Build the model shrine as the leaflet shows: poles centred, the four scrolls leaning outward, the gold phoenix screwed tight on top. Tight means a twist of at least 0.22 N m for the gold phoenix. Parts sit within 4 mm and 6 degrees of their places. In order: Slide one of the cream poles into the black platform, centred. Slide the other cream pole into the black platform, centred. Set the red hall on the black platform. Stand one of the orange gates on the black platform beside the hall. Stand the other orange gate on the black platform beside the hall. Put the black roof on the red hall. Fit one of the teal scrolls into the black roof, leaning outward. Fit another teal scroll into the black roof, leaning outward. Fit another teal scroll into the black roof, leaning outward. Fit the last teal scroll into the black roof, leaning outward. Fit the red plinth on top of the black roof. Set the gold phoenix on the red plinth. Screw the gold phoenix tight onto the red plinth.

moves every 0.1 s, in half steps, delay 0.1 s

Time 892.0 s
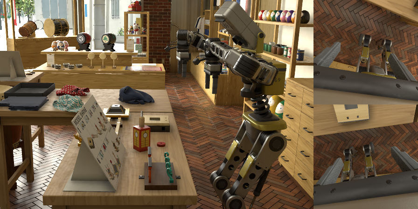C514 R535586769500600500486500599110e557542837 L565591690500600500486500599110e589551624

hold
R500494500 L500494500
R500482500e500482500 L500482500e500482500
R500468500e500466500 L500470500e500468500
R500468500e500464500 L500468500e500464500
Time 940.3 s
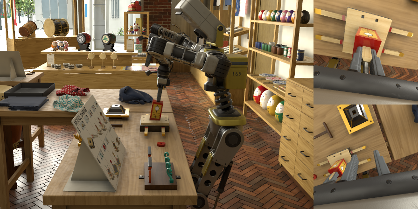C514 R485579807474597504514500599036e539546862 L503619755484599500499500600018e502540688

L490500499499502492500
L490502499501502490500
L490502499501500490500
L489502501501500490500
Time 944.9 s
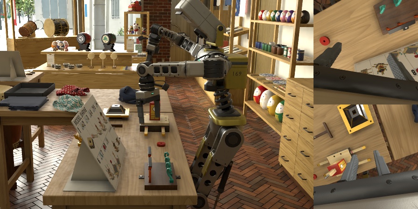C514 R486579807474597504514500599036e539546862 L494614636510599494448501415105e555553612

L496530397498444499500
L497538408498450499500
L498544422498458499500
L500542450498470499500
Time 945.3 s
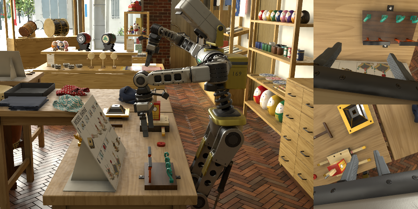C514 R486579807474597504514500599036e539546862 L493620614514599499488501401105e557556611

L502536476498482499500
L501520493500492500500
L500506500
L499500502499500502500
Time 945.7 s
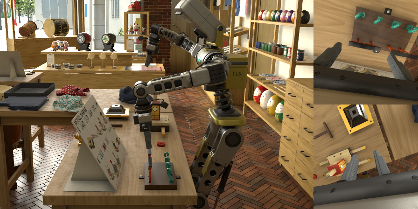C514 R485579807474597504514500599036e539546862 L493628607515599501504501400105e556557612

hold
hold
L500514503
L502528504500502500500
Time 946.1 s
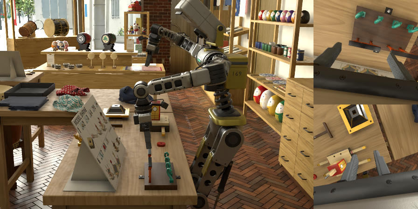C514 R485579807474597504514500599036e539546862 L493628607514599500504500400105e556557612

L503540503
L504540501
L504532501
L503520500
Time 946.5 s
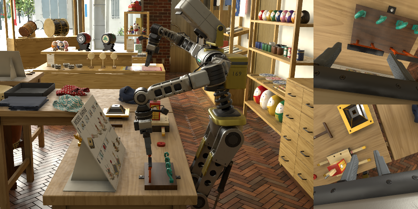C514 R485579807474597504514500599036e539546862 L494636608514599500503500400105e554559612

L503510500
hold
hold
L500500500502500501460
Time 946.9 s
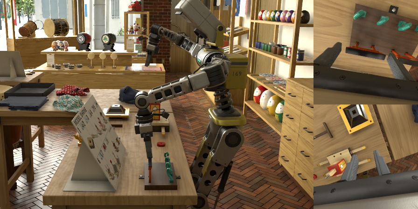C514 R485579807474597504514500599036e539546862 L494638608514599500503500400105e554559612

L500500500502500501460
L500500500500500500460
L500500500500500500490
L500500500500500500490
L500500500500500500490
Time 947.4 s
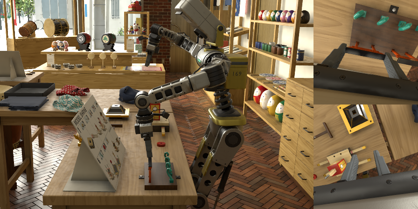C514 R485579807474597504514500599036e539546862 L494638608514599501503500400085e555559612

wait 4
L500494500
L500484500
L502464504500504500500
L504448514500512497500
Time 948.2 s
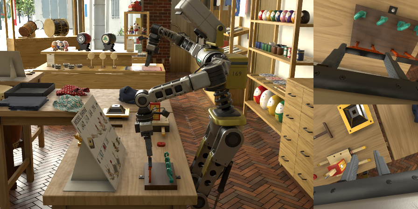C514 R485579807474597504514500599036e539546862 L495635608514599501503500400085e555559612

L513444540500528494500
L524452570501540493500
L531466590502548491500
L533480597505552491500
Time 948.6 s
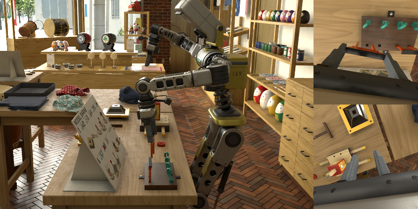C514 R485579807474597504514500599036e539546862 L498625618517599497480500402085e559558611

L533492600505556491500
L532498601506558490500
L531498603508560491500
L528496603509562492500
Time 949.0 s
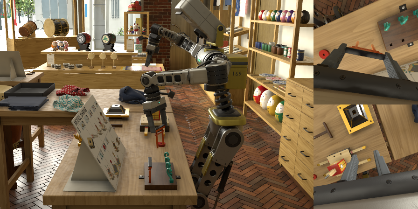C514 R485579807474597504514500599036e539546862 L506622642521597491437507422085e556557612

L526496602509564492500
L523496602511566493500
L522494600512566495500e438480526
L519492601511566496500e431478531
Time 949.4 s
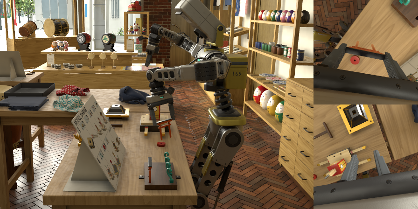C514 R485579807474597504514500599036e539546862 L510622661521597488411514456085e548555614

L518490599511564499500e427478543
L515492600513564498500
L512490600513566500500
L511488601511566502500
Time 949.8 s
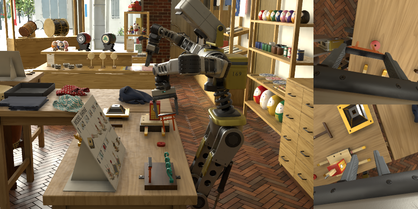C514 R485579807474597504514500599036e539546862 L514619686515598487402517511085e528550626

L508488602512566505500
L505488602512566505500e431482581
L504486603512566505500e437480586
L502482605509564505500
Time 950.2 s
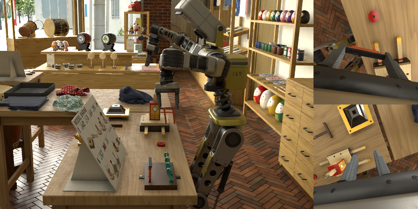C514 R485579807474597504514500599036e539546862 L516617708506599489419511557085e513546643

L501482606508564507500
L498482607508562509500
L495480604508560509500
L492482604505556510500
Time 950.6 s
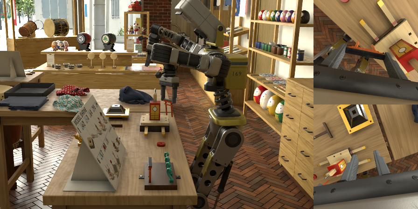C514 R485579807474597504514500599036e539546862 L516613728497600493448504586085e505544659

L492494604503554508500e484492602
L494510603503550508500
L492536583502544507500
L495558559502536507500
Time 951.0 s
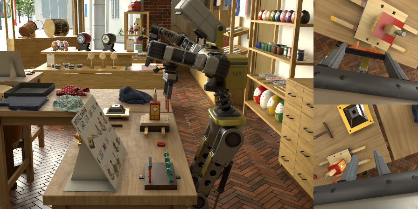C514 R486579807474597504514500599036e539546862 L514613750489599498485500599085e501543680

L495558530502522504500
L499542510500510503500
L500522500
L500506500
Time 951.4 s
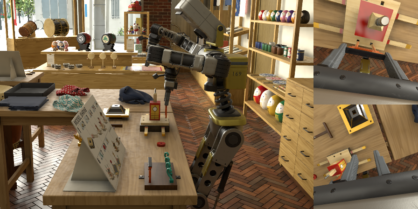C514 R485579807474597504514500599036e539546862 L514624756486599500500500600085e499550690

hold
hold
L500502497
L500504497
L501506498500502500500
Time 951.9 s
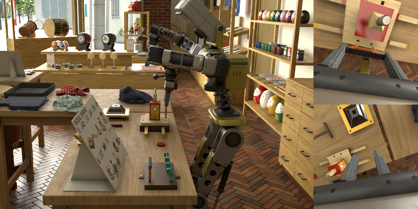C514 R485579807474597504514500599036e539546862 L514624755486599500499500600085e499550690

L500506500
L500508500
L500508500
L500508500
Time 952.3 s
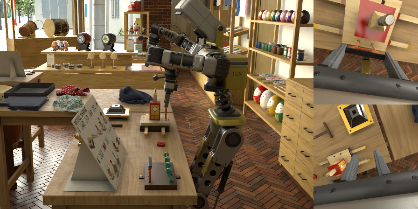C514 R485579807474597504514500599036e539546862 L514626755486599500500500600085e499551690

L500508500
L500510500
L500510500
L500508500
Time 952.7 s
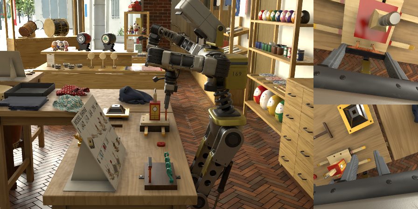C514 R485579807474597504514500599036e539546862 L514628755486599500500500600085e499552690

L500508500
L500510500
L500510500
L500506500
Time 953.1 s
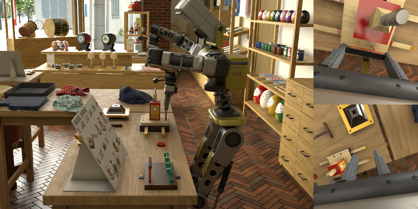C514 R485579807474597504514500599036e539546862 L514630755486599500500500600085e499553690

hold
hold
L500500500500500500519
hold
hold
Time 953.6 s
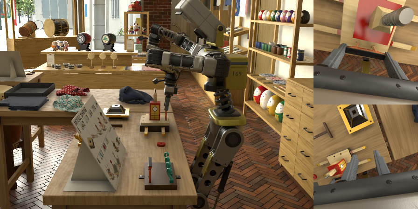C514 R485579807474597504514500599036e539546862 L514630755486599500500500600104e499553690

hold
hold
hold
L500488500
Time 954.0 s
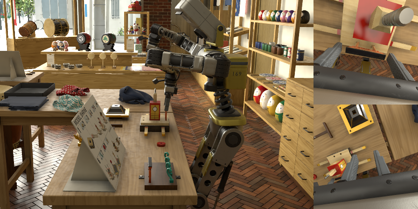C514 R485579807474597504514500599036e539546862 L514630755486599500500500600104e499553690

L500472497
L500446482500494497500
L500430460500488497500
L499442431500476497500
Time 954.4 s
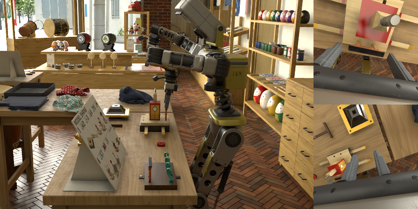C514 R485579807474597504514500599036e539546862 L514624754487599500499500600104e499550688

L498466407498464496500
L497484392497456495500
L500496389498452493500
L498502388497450495500e534496392
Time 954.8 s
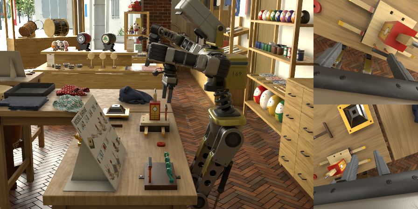C514 R485579807474597504514500599036e539546862 L513615732491599496471501596104e503545663

L497504390495448493500e543498397
L496506391494446495500e550506398
L494506390494444495500e560510402
L492506390494442495500e569508407
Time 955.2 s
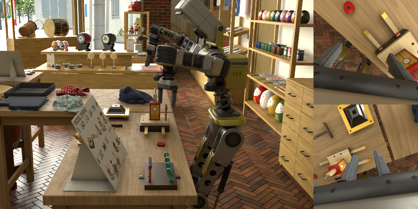C514 R485579807474597504514500599036e539546862 L513616712497600491440505580104e511545646

L492506390491440495500
L493506391491440495500
L492506393491438498500
L490504392491438498500
